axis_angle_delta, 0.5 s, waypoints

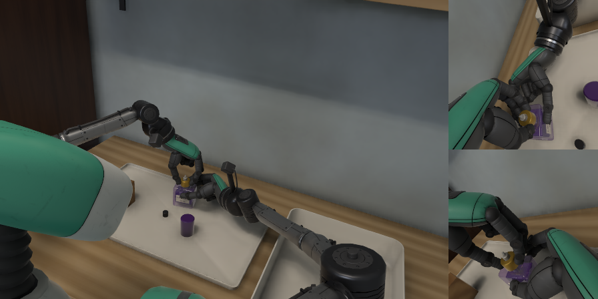R 678 -70 53, 1 91 -41, 100 -2 0, 34, tips 15 20 124, 24 69 125, 6 70 125, -10 43 56, -22 42 51. L 676 -62 84, 0 1 -100, -41 91 1, 17, tips 16 -30 124, 23 -64 125, 6 -62 125, -9 -40 59, -21 -40 53. Base. Camera -111 -278 638, 87 13 -48, 19 -98 9

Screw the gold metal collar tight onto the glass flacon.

right position: 0.1 -0.1 -0.1; rotation: -0.68 -0.69 -0.23 0.1; gripper: 2.0; thumb: 0.1 2.7 -0.8; index: -0.2 -1.3 -0.3; middle: -0.1 -1.3 -0.5; ring: 0.0 -0.1 0.1; little: 0.0 0.0 0.0
left position: 0.0 0.0 -0.1; rotation: -0.07 -0.02 1.00 5.3; gripper: 2.4; thumb: 0.0 0.4 0.0; index: 0.0 -0.4 0.0; middle: 0.0 -0.4 0.0; ring: 0.0 0.0 0.0; little: 0.0 0.0 0.1
base: 0.0 0.0 0.0
